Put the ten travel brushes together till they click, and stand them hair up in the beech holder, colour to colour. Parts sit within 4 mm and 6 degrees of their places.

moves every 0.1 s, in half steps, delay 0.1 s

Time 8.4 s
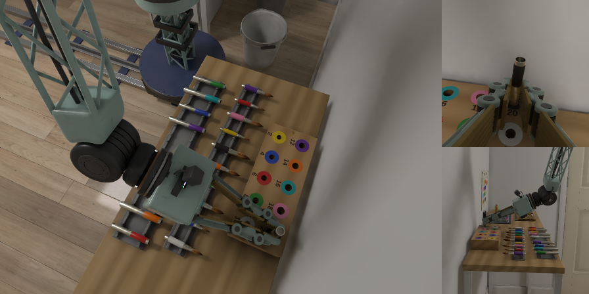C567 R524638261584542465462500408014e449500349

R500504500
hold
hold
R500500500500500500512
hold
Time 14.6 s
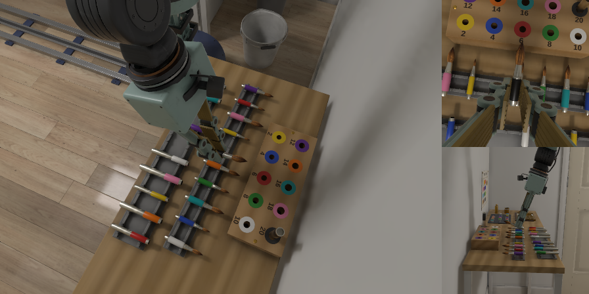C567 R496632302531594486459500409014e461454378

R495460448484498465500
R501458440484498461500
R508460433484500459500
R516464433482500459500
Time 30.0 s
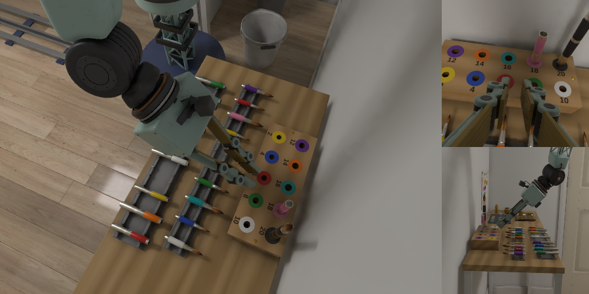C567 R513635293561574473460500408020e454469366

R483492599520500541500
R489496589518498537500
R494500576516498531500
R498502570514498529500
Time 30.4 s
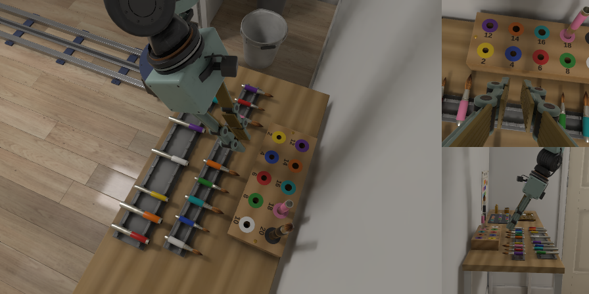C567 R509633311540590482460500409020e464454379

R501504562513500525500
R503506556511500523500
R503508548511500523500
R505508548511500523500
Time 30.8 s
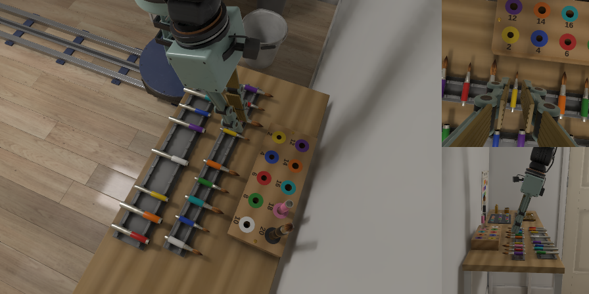C567 R509634323525596488459500409020e472448386

R504512540511500523500
R504516534511500523500
R506516530511500523500
R505516524511500521500
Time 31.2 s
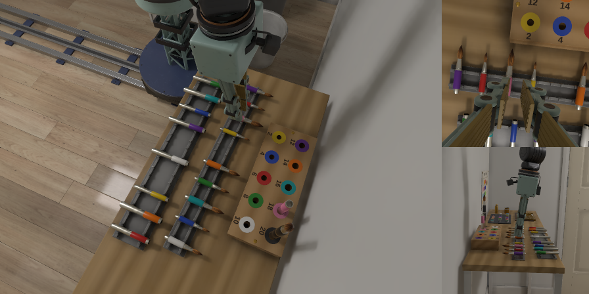C567 R510636332510599495459500409020e481448389

R503516514509500518500
R502512506
R500506502
R500502500500500502500
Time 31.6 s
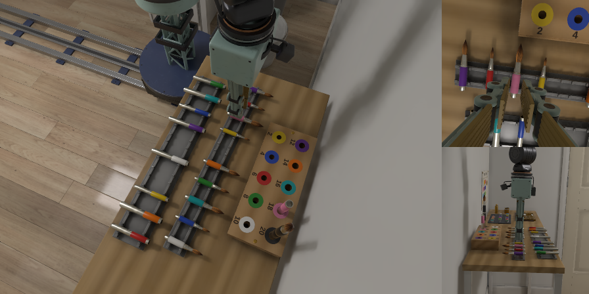C567 R511639334501600500459500409020e488451388

R500500500
hold
hold
R500510500
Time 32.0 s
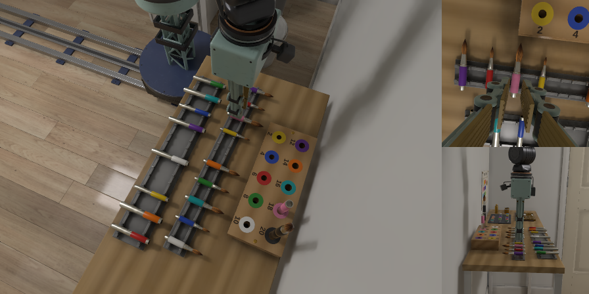C567 R511639334500600500459500409020e488452388

R500528500
R500538500
R500536500
R500526500
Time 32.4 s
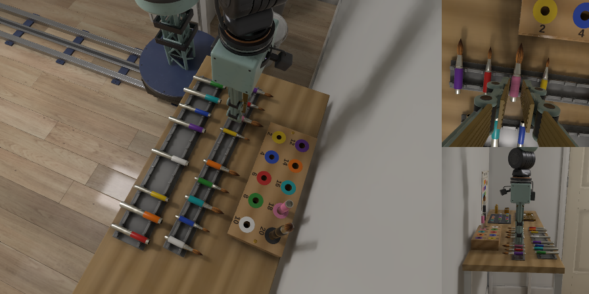C567 R511644334500600500459500409020e489455385

R500518500
R500508500
R500502500500500500480
R500502500500500500500
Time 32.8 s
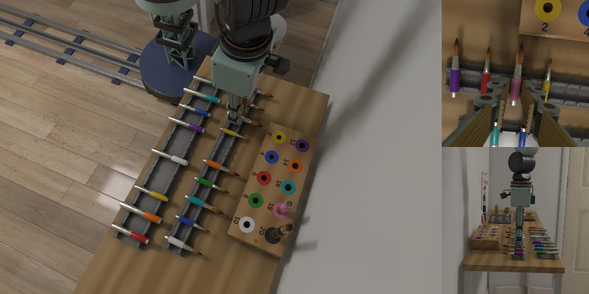C567 R511647334500600500459500409020e490458383

hold
hold
hold
hold
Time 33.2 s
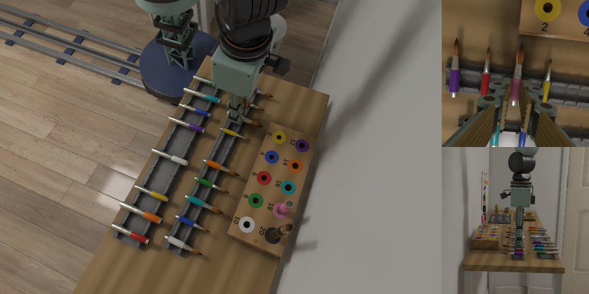C567 R511647334500600500459500409014e490458383

hold
R498494498500500498500
R496480494498500494500
R493470490495500488500
R491468484493498482500
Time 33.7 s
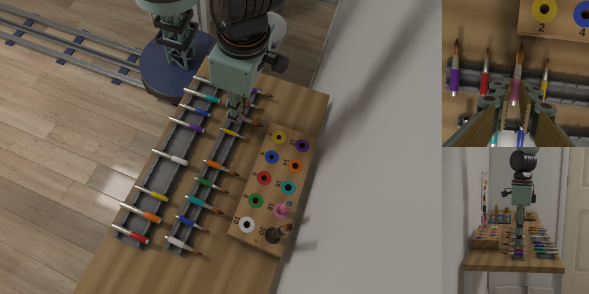C567 R510645333502600499459500409014e489456384

R489472481493500480500
R487472479493500478500
R487472477493500480500
R486474471491500480500
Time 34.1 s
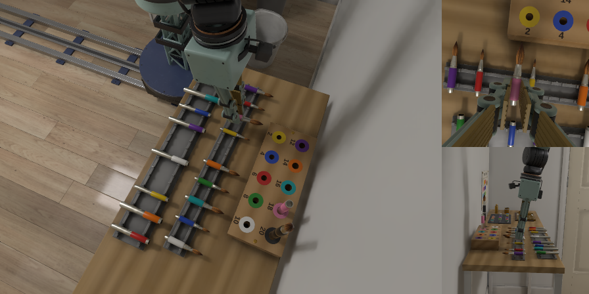C567 R508639330516599493459500409014e479451386

R488476471491500480500
R486474469491498480500
R488472463491498476500
R487468453491500474500
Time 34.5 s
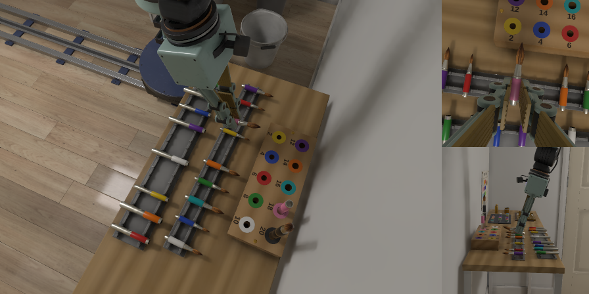C567 R505633323529595487460500408014e470448386

R489468445488500471500
R492464436486500467500
R496462428482500463500
R504462424482498461500
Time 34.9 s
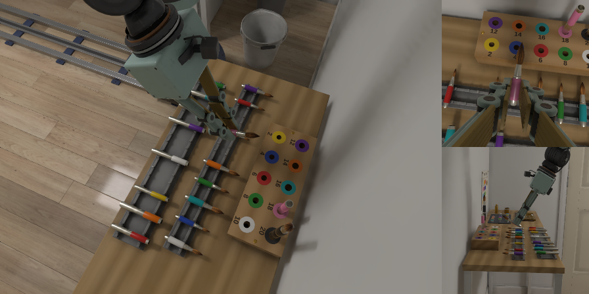C567 R503626311547586480460501408014e458448383

R512464421482498459500
R522468423482500457500
R528472428480502457500
R536478434480500457500
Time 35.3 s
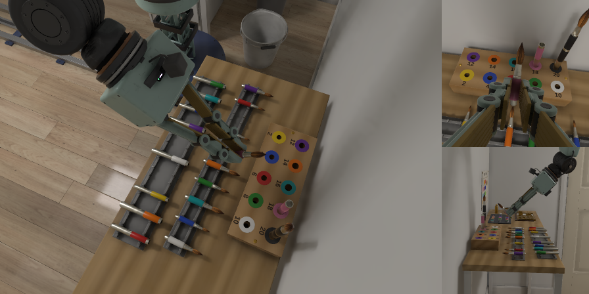C567 R506619295568568472461501408014e447456375

R543482438482500457500
R549488445482500457500
R553492451482500457500
R554498457482502457500
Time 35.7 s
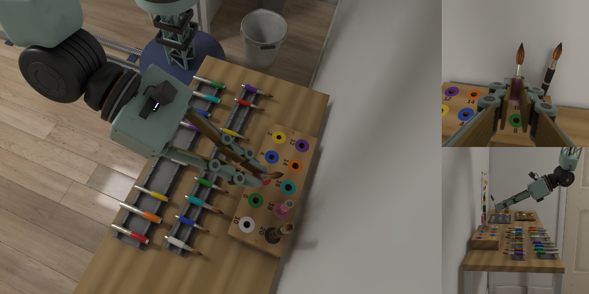C567 R515615283583543465462500408014e443470364

R554504465482500457500
R549510475482500457500
R541514482484500459500
R530516490488500467500
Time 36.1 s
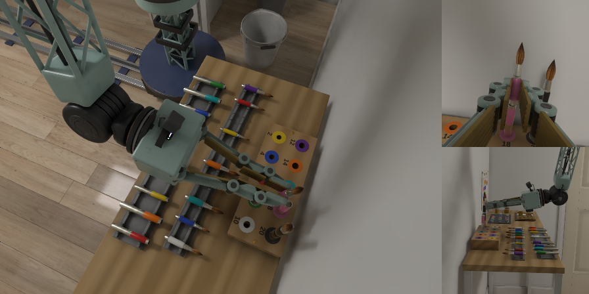C567 R525616275591515462462499408014e446491353

R518518497491500476500
R510514501495500486500
hold
hold
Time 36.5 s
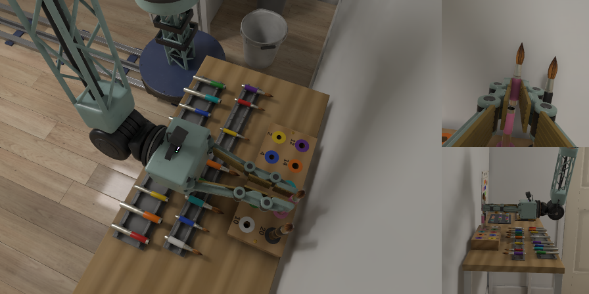C567 R528619274592500462462500408014e448507346

R500500502
hold
hold
R502504500
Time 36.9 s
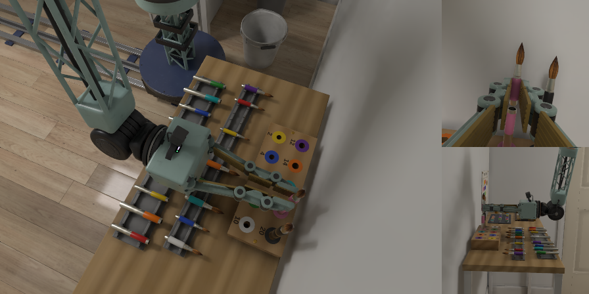C567 R528619274592500462462500408014e448508346

R502508502
R502512502
R500514502
R500514500
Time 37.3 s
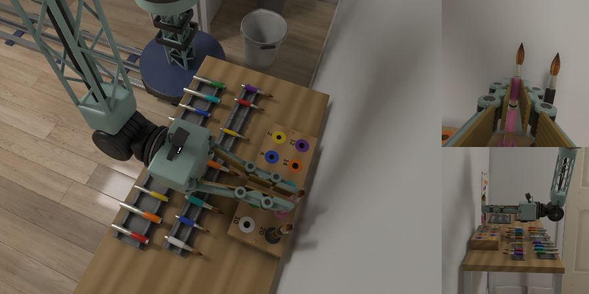C567 R528621274592500462462500408014e448509346

R500512500
R500514500
R500516500
hold
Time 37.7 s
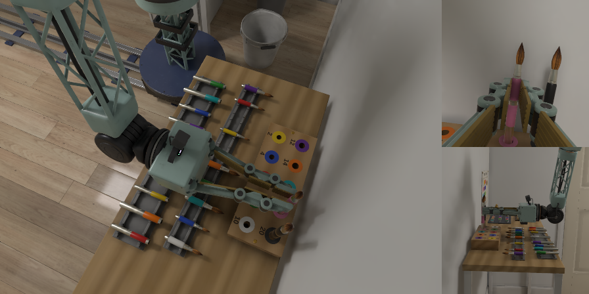C567 R528623274593499462462500407014e448512345

hold
R500502500
R500496500
R500492502
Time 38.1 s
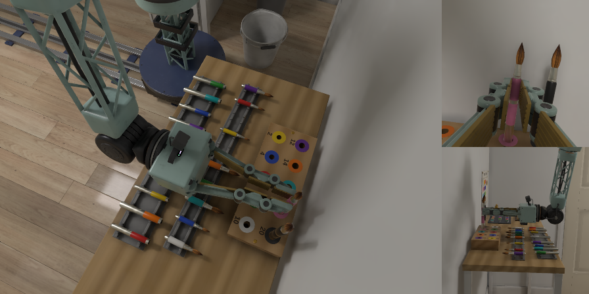C567 R528623274592500462462500408014e448512345

R500490502
hold
hold
hold
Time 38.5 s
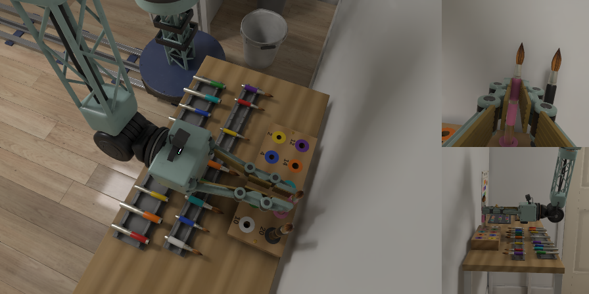C567 R528622274592500462462500408014e448510345

R500504500
R500510500500502500512
hold
hold
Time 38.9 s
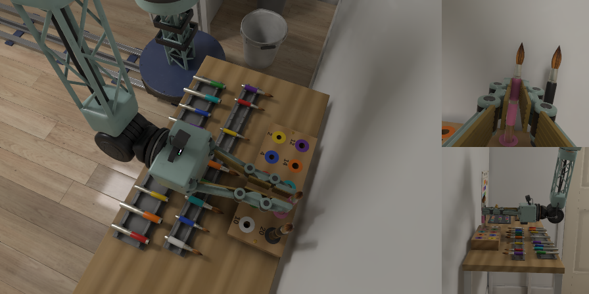C567 R528623274592500461461500408014e448511345

hold
hold
hold
R498500500500500502500
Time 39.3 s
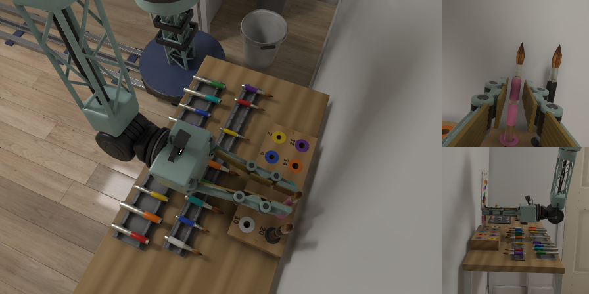C567 R528623274592500461461500408026e448511345

R484496507505500512500
R471492516509500524500
R463486522514498533500
R463490526516498539500
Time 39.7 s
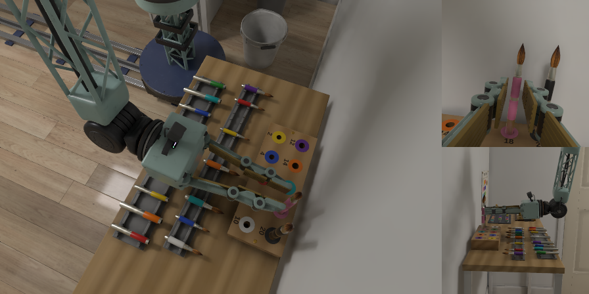C567 R524622276591511461461500408026e446504347

R466490532518498541500
R466492536518498541500
R466494540518498541500
R466494544518498543500
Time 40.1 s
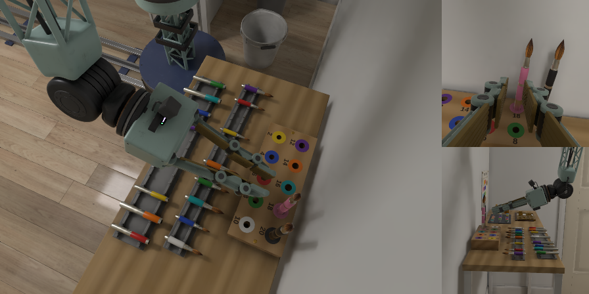C567 R517620283585538464461500408026e444481357

R469496552518498543500
R469498554518498543500
R467502558518498541500
R467504564518498543500
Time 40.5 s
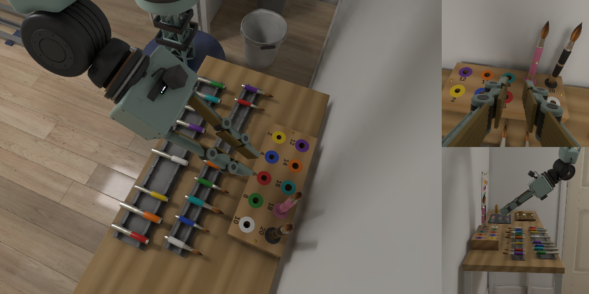C567 R510620294571564470461500408026e446462370

R470508568516498543500
R472510570516498541500
R470512570518500539500
R474514568518500539500
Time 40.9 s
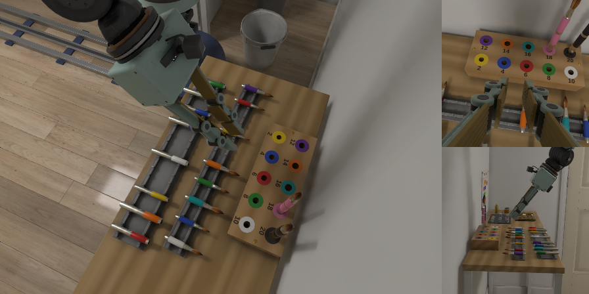C567 R503621308551583478461500408026e453449382

R477514563516498535500
R481514555514498531500
R481516551514498529500
R485516551512500529500
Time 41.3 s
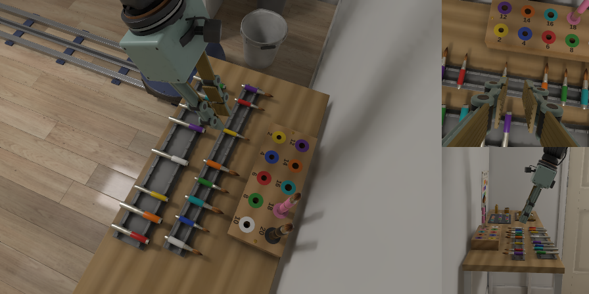C567 R498624320532594487462500408026e460442389

R485518551512500527500
R485518549512500527500
R485520549514498529500
R485520551514498529500
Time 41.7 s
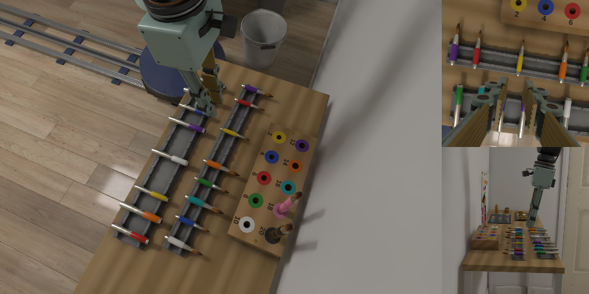C567 R494627330515599494461500408026e467441392

R485522551514500531500
R483526553514500535500
R485530555516500539500
R489532549516500541500
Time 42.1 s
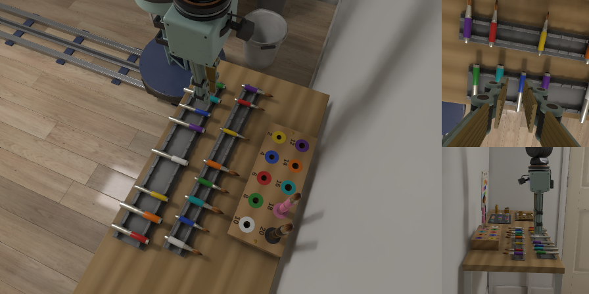C567 R491632342493600503462500408026e476443393

R490532541516500541500
R494530530516500539500
R497528518514500535500
R501520510509498524500
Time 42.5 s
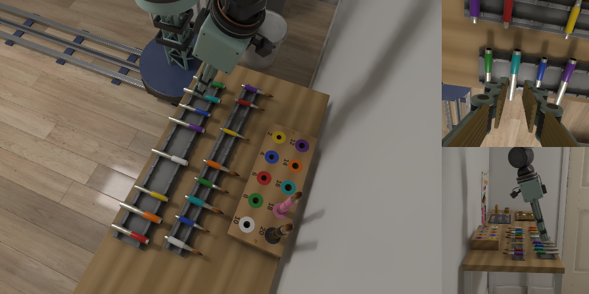C567 R489638349468594514461500408026e491453388

hold
R498500502
hold
hold
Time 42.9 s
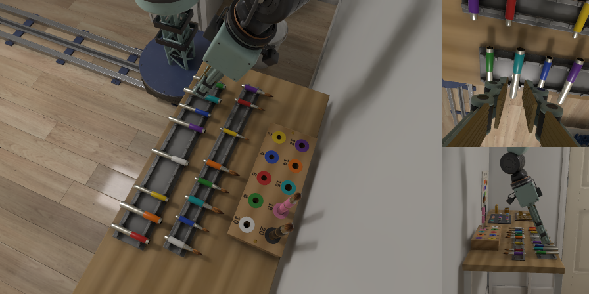C567 R489640350461591516462500407026e497459386

hold
hold
R500518500
R500532500
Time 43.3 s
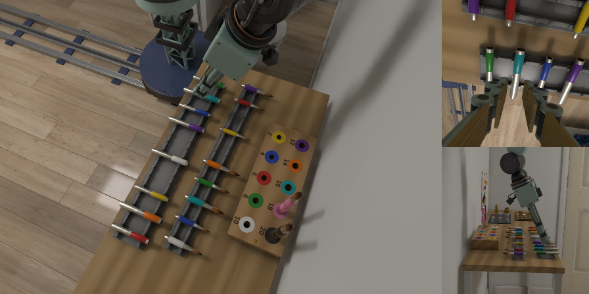C567 R489640350461591516462500407026e498459386

R500540500
R500530500
R500522500
R500514500
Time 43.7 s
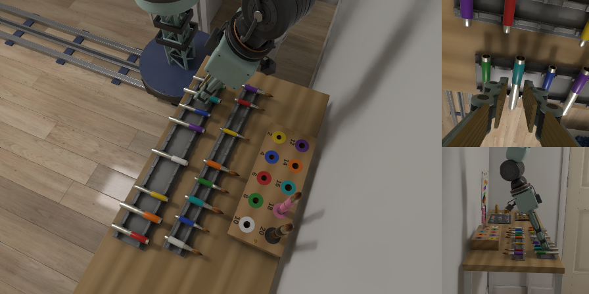C567 R489647350461590516462500407026e499464382

hold
hold
hold
R500500500500502500474
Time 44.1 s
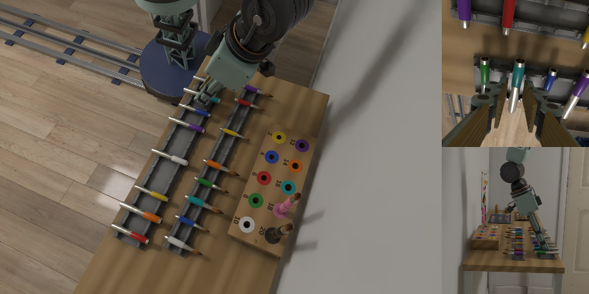C567 R489648350461591516462500407026e500465382

hold
R500500500500500500500
hold
hold
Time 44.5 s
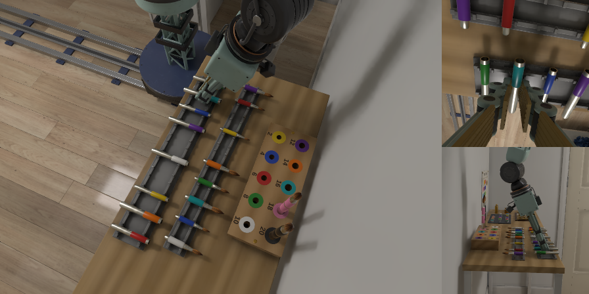C567 R489648350461591516462500408014e500465382

hold
R500498498
R502488496498500496500
R503474490495500490500
R507458480491500478500
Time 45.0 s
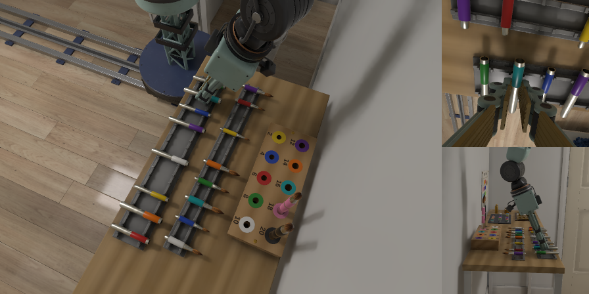C567 R489647350462591515462500408013e499464382

R510452465488500467500
R517452451486500461500
R525456439486502461500
R534462428486502461500
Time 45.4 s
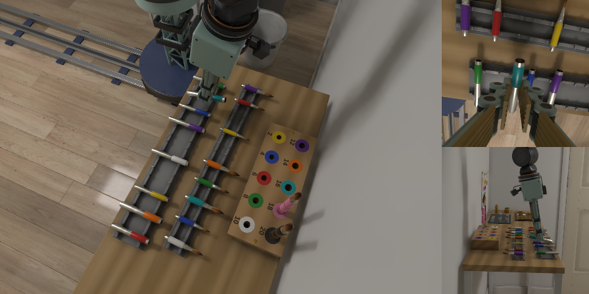C567 R492637342483598506462499407013e487452388

R538466424486500461500
R538472426484500463500
R538476430486500467500
R538480434486500469500
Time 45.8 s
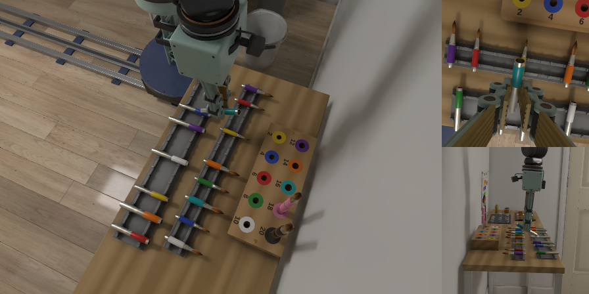C567 R500631327507600497462500408013e476446389

R540484436486500469500
R541486438486500469500
R543486440486502471500
R545488439486502469500
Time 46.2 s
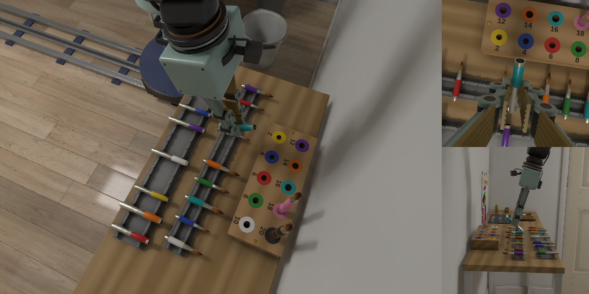C567 R508627314526596489462500407013e470447386

R547488441486500469500
R547488439486500469500
R549490441486500467500
R551494443484500463500
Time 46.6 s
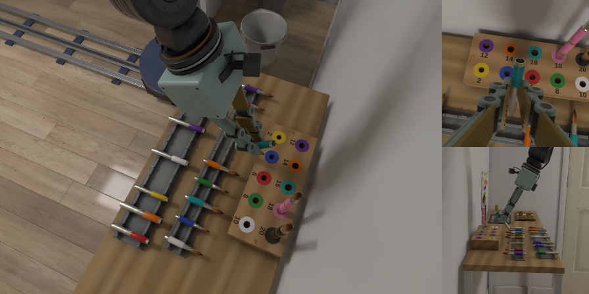C567 R518625302544588482462500408013e467451382

R553496443484500461500
R551496447482502459500
R546500455482502457500
R538504464479502455500
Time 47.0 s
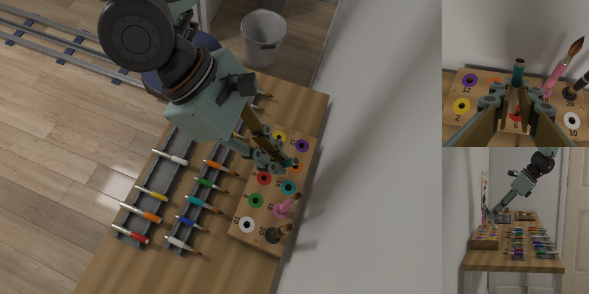C567 R529624292564572474462501408013e464460374

R529508474481500455500
R519514483482500459500
R509516489486500469500
R504514494491502478500
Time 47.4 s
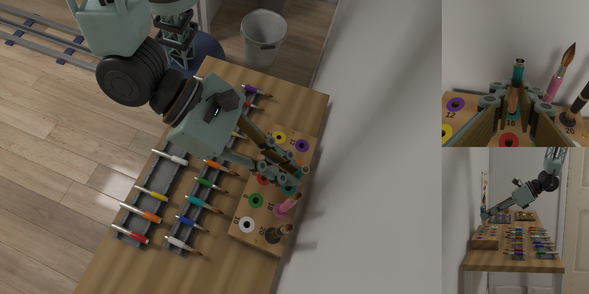C567 R534626287581549467462500408013e460474363

R502510498
hold
hold
hold
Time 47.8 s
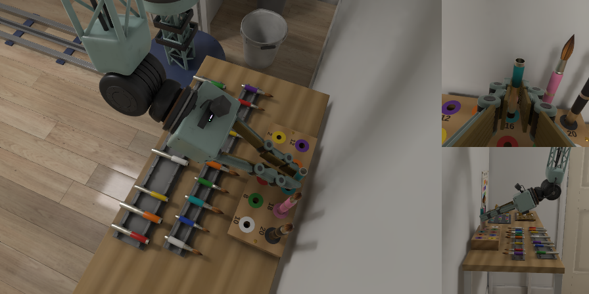C567 R534628286583542465461500408013e458482358

R500506502
R498514502
R498524500
R500530500
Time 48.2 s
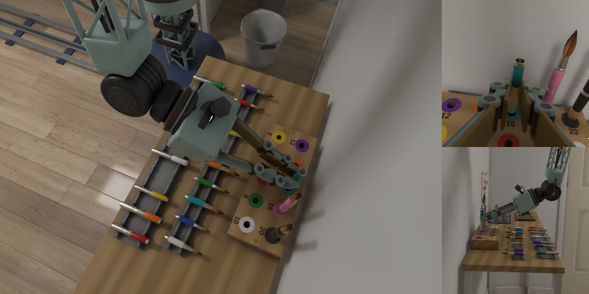C567 R534630287583543465461500408013e459483358

R500534500
R500536502
R500530500
R500526500
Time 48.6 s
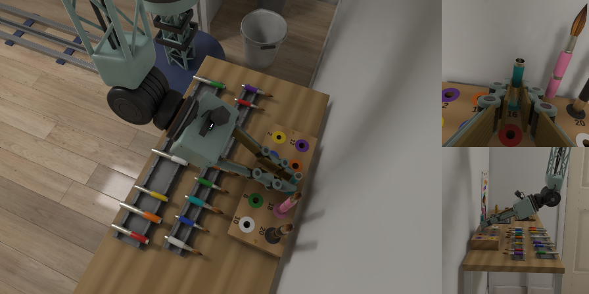C567 R534637287584542465461500408013e459488355

R500516500
R500510500
hold
hold
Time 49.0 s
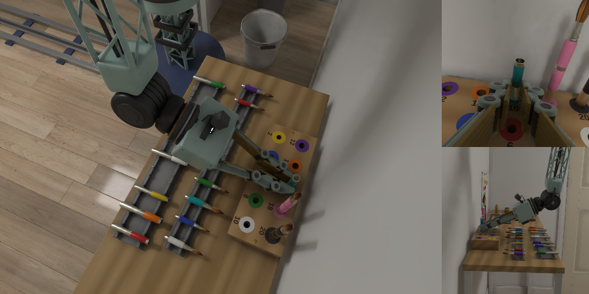C567 R534640287584542465461500408013e459492353

R500502500500500500512
hold
hold
hold
hold
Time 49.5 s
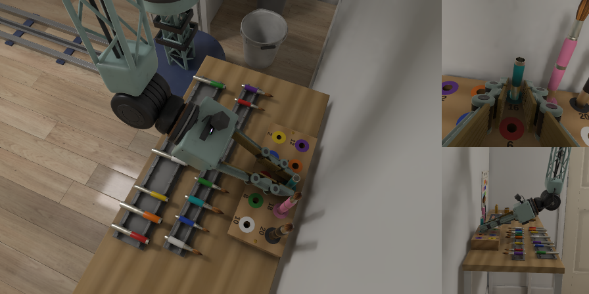C567 R534640287584542465461500408025e459492353

hold
R492498502502500504500
R478496507505500510500
R461490514507500518500
